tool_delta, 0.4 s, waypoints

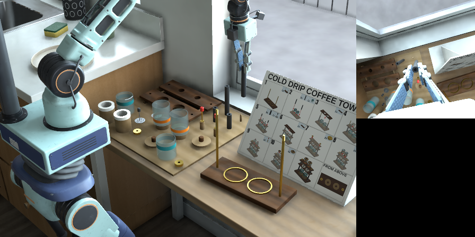R 189 887 1768, 10 99 10, 69 1 -72, 17. Base. Camera 1881, -2 53 85, 100 4 0

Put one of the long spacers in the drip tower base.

R480556366500500502491
